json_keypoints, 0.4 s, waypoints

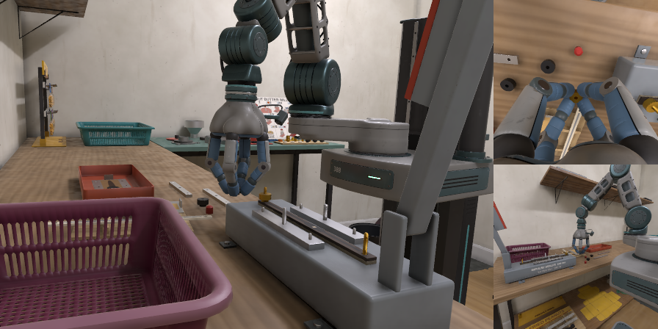R 468 11 71, 4 3 -100, 73 68 4, 13, tips 0 -16 157, 16 0 157, 0 16 157, -16 0 157. Camera 871 664 230, -54 -83 -15, -84 54 3
{"arm": {"points": [463.7, 8.2, 191.0, 456.0, 0.0, 70.4, 480.1, 22.5, 71.8], "thumb": [0.0, -15.6, 157.0], "index": [16.3, 0.0, 157.2], "middle": [0.0, 16.4, 157.4], "ring": [-15.8, 0.0, 157.1]}}

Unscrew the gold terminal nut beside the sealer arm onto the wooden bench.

{"arm": {"points": [462.7, 7.0, 141.2, 459.7, 3.5, 20.9, 475.8, 15.3, 21.8], "thumb": [0.0, -4.6, 151.4], "index": [0.0, 0.0, 148.5], "middle": [0.0, 0.0, 148.7], "ring": [0.3, 0.0, 148.1]}}
